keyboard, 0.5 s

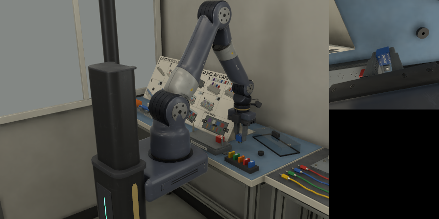R 308 580 1308, -1 100 -1, 66 0 -75, 27. Base. Camera 636, -1 32 95, 100 3 0

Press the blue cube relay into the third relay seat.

> a40 r51 w19 i1 q39 x27
